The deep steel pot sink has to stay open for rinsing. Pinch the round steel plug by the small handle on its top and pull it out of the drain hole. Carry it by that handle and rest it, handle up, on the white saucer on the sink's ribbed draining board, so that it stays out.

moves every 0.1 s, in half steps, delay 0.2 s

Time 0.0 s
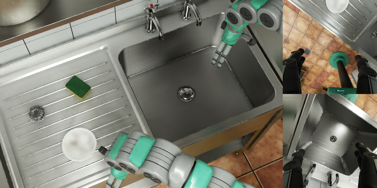C567 R580851443500600500443500418126t500425646i512574647m488574647e621763399 L489845329500600500557500582126t500575645i512426647m488426647e544764299

hold
R496504501t500506500i500494500m500494500
R491512502502502502500t500512500i500489500m500489500
R483528503503506507500i500489500m500489500
R473546505506510511500t500510499i500490499m500490499
R466568508507512516500t500507500i500489500m500489500
R464586507508514520500t500506500i500489500m500489500
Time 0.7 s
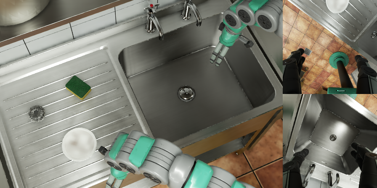C567 R576857444496600502440499420107t500437646i512561647m488561647e620766399 L489845328500600500557500582126t500575645i512426647m488426647e544764299

R464598507510516522500t500505500i500488500m500488500
R468602506510516520500t500506500i500489500m500489500
R473604505510516520500t500507500i500489500m500489500
R475606505510516520500t500508500i500488500m500488500
R477606506510516520500t500509500i500488500m500488500
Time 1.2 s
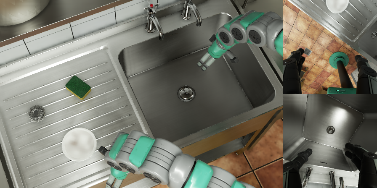C567 R567882446480597511430494429081t500447646i512545647m488545647e615777401 L489845328500600500557500582126t500575645i512426647m488426647e544764299

R482612501509514518500t500509500i500488500m500488500
R484610501509514518500t500509500i500488500m500488500
R485610501509514518500t500509500i500488500m500488500
R485608503511512518500t500511500i500494500m500494500
R490612500509512516500t500512500i500494500m500494500
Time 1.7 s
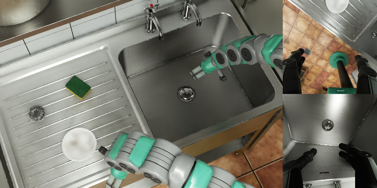C567 R561910448467592521423487438051t500460646i512528647m488528647e611795408 L489845328500600500557500582126t500575645i512426647m488426647e544764299

R490612500507512516500t500512500
R490612500507512516500t500502499
R492606498508510514500t500508498i500493498m500493498e514612543
R494596499508510512500t500504500i500500499m500500499e520610534
R498584500506508511500t500504499i500498499m500498499e520598522
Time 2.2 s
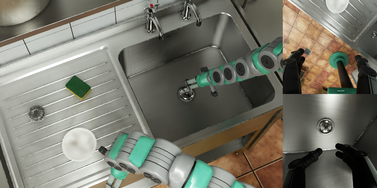C567 R558938448458585530419480445032t500472645i512521647m488521647e611821419 L489845328500600500557500582126t500575645i512426647m488426647e544764299

R500566500504508509500t500508498i500495499m500495499e516580511
R500548500505506507500t500501500i500501501m500501501e511558504
R500530498t500505499i500498499m500498499e506538499
R500514500t500498502i500505501m500505501e504518499
Rt500498501e502508500
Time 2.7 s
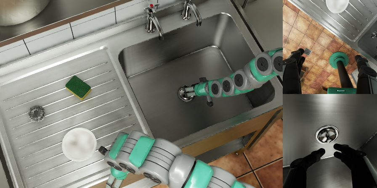C567 R557954448454581536418476448023t500479644i512518646m488518646e614839422 L489845328500600500557500582126t500575645i512426647m488426647e544764299

R500500502
hold
hold
R498506500
R498512502
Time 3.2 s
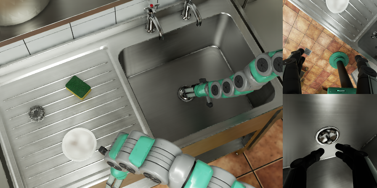C567 R557955448454581536418476448028t500477645i512522646m488522646e614840422 L489845328500600500557500582126t500575645i512426647m488426647e544764299

R498522502
R500530500
R500530498
R501522496
R500512498
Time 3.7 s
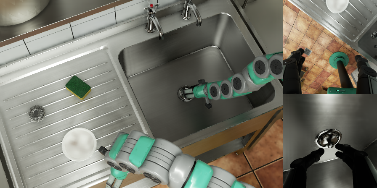C567 R557960449454581536418476448028t500477645i512522646m488522646e613845422 L489845329500600500557500582126t500575645i512426647m488426647e544764299

hold
hold
Rt500504500i500495500m500495500
hold
hold
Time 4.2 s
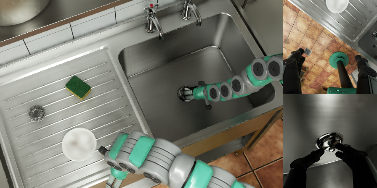C567 R557962448454581536418477448027t500478645i512521646m488521646e613847421 L489845328500600500557500582126t500575645i512426647m488426647e544764299

Rt500504500i500495500m500495500
Rt500504500i500501500m500495500
Ri500501500
Rt500504501m500495500
Rt500504501m500500499
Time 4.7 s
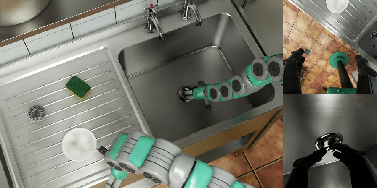C567 R557962448454581536418476448016t500484645i512519647m488515647e613847421 L489845328500600500557500582126t500575645i512426647m488426647e544764299

Rt500504500m500501500
Rt500506500
Rt500506500
Rt500501500i500499500m500499500
Rt500507496i500492498m500492497
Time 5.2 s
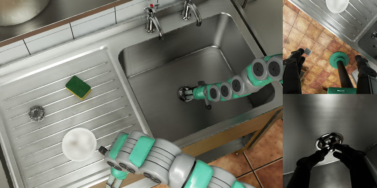C567 R557962448454581536418476448011t500489646i512519647m488516647e613847421 L489845328500600500557500582126t500575645i512426647m488426647e544764299

Rt500513492i500486495m500486494
Rt500517490i500484494m500484493
Rm500489496
R500498500t500516492i500484494m500492498
R500492500i500483494
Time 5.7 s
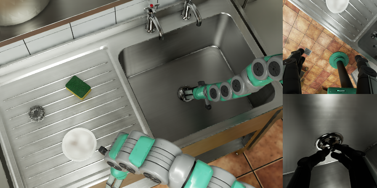C567 R557962448454581536418476448005t500492644i512518646m488509644e613847421 L489845328500600500557500582126t500575645i512426647m488426647e544764299

R500484500t500516492
R500478500i500483493
R502472500t500513494i500484494m500495498
R500466498500500500500t500510495i500486495m500497499
R502468500m500498499
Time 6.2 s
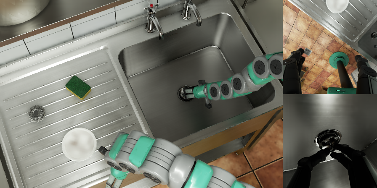C567 R557957448454581536418476448004t500493644i512518647m488508645e613842422 L489845328500600500557500582126t500575645i512426647m488426647e544764299

R500476502
R499484504
hold
hold
R498498500
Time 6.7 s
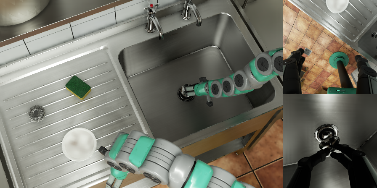C567 R557952448454581536418476449004t500492644i512518647m488508645e614837422 L489845328500600500557500582126t500575645i512426647m488426647e544764299

R498490500
R498478498
R496456497
R495436495500498502500
R491418492
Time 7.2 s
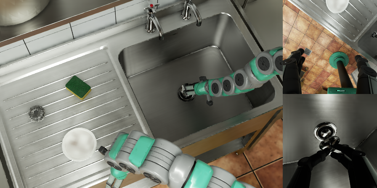C567 R556947448454581537418476449004t500492644i512518647m488508645e614832421 L489845328500600500557500582126t500575645i512426647m488426647e544764299

R487402491500498500500t500511495i500485494
R482392488500496500500t500513494i500483494m500496499
R478392486498496500500t500515492i500482492m500495498
R472392485498494500500t500516492i500481492m500494498
R468396477498492500500
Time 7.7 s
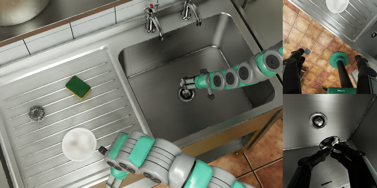C567 R553921446452580535419476446004t500492644i512518647m488508645e613809413 L489845328500600500557500582126t500575645i512426647m488426647e544764299

R462396474500492500500
R457404469500492500500
R448410464500490500500
R443416458500488500500
R436426453500486500500
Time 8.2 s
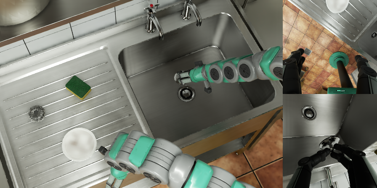C567 R542895438450580532423476441003t500493644i512518646m488508645e609789395 L489845328500600500557500582126t500575645i512426647m488426647e544764299

R428432450500484502500e476472444
R425442447500482502500
R422452442499482504500
R418460441499482504500
R418470439501482504500
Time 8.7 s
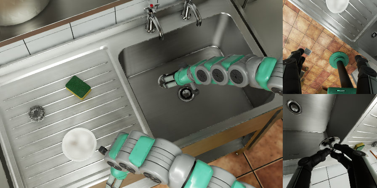C567 R523878424446580525432476430003t500493644i512518646m488508645e602782380 L489845328500600500557500582126t500575645i512426647m488426647e544764299

R414474441501482504500
R414484439501480504500
R410488438501480506500
R412494440501480506500
R410500440499480506500
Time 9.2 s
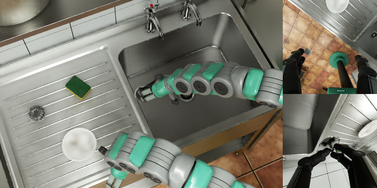C567 R501873407440578516446475420003t500493644i512518646m488508645e592785373 L489845328500600500557500582126t500575645i512426647m488426647e544764299

R412508438499480506500
R410508440501482506500i500480492
R411516442501482506500
R411518442499482506500
R411526442499482506500
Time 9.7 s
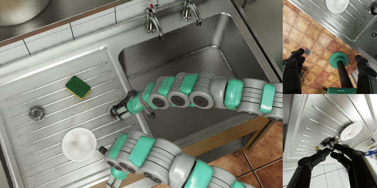C567 R477874390436576506461474412003t500493644i512518646m488508645e579797371 L489845328500600500557500582126t500575645i512426647m488426647e544764299

R413528443499482506500
R419534446499482504500
R426538453499484504500e445590502
R435540459499486504500e448588494
R447540469501490504500e459584492
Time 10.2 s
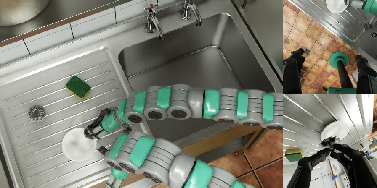C567 R456882374434575495476473407003t500493644i512518646m488508645e564818372 L489845328500600500557500582126t500575645i512426647m488426647e544764299

R461540478502492502500e469580494 L500500500
R474532485t500514494i500481492m500496499
R485520491500498502500t500510496i500484494m500499500
R494510499
R498500502
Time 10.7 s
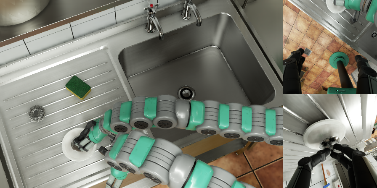C567 R447891369434575491482473405004t500492645i512518646m488508646e556837371 L489845328500600500557500582126t500575645i512426647m488426647e544764299

Rt500511495
hold
hold
hold
R500500500
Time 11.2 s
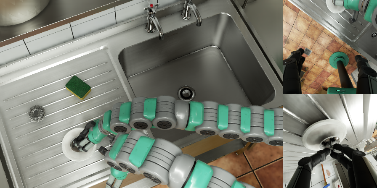C567 R446891369433574491483473405004t500492645i512518646m488508646e556837371 L489845328500600500557500582126t500575645i512426647m488426647e544764299

R498504500
R498508500
R500512498
R502512500
R500512500
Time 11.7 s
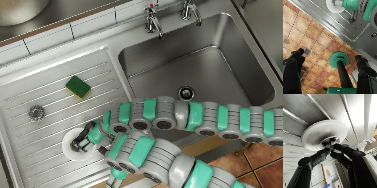C567 R446893369433574491483472405004t500492645i512518646m488508646e556838371 L489845328500600500557500582126t500575645i512426647m488426647e544764299

R500512500
R500512500
R502510500
R500510500
R500510500
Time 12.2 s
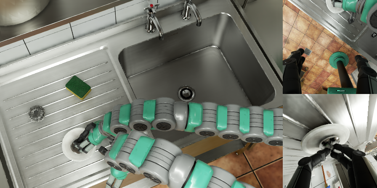C567 R446895369433574491483473405004t500492645i512518646m488508646e556840371 L489845328500600500557500582126t500575645i512426647m488426647e544764299

R500512500
R500500500t500513493i500482492
Rt500515492i500481492m500497499
R500500500
hold
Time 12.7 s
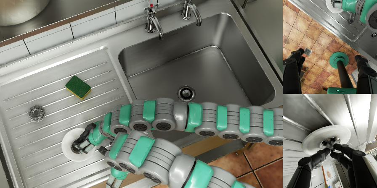C567 R446896369433574491483472405004t500492645i512517646m488508646e556840371 L489845328500600500557500582126t500575645i512426647m488426647e544764299

hold
hold
Rt500514493i500482493
Rt500507497i500491497m500499500
R500498500t500499500i500500501m500501500
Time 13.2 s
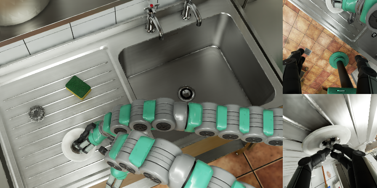C567 R446896369433574491483472405004t500492645i512517646m488508645e556840371 L489845328500600500557500582126t500575645i512426647m488426647e544764299

Ri500501500
R500496500t500498500i500501500m500502500
R500496500i500502499m500503500
R500496500t500497499i500503499m500504500
R500496500t500488500i500510500m500512501
